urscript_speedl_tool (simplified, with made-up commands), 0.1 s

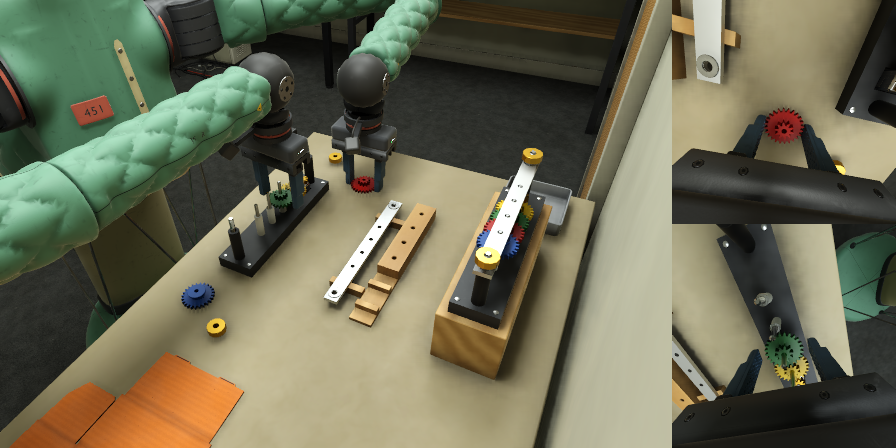R -122 547 709, 0 100 -1, -83 0 56, 64. L 28 594 801, 0 100 0, -88 0 47, 51. Camera 606, -3 66 75, 100 5 0

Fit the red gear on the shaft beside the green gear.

right: speedl(in_tool([-0.001, -0.005, -0.055, 0.00, 0.00, 0.00]), a=5)
right: rq_move(106)
left: speedl(in_tool([0.002, -0.001, -0.058, 0.00, 0.00, 0.00]), a=5)
left: rq_move(160)
